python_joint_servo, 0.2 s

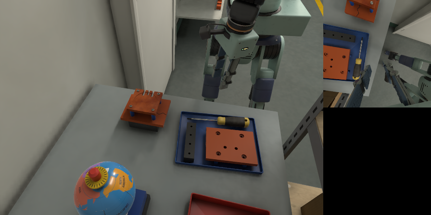R joints 5 23 -16 124 1 39 44, 369 -145 145, -11 -6 -99, -90 -42 13, 40. Torso joints 396. Base. Camera 902 -241 589, -65 -12 -75, -14 99 -3
arm.servo_j([0.083, 0.396, -0.282, 2.158, 0.015, 0.687, 0.770])
arm.gripper.move(0.040)
torso.move(0.396)
base.move(0.000, 0.000, 0.000)

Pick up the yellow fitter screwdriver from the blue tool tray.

arm.servo_j([0.005, 0.524, -0.278, 2.033, 0.090, 0.722, 0.970])
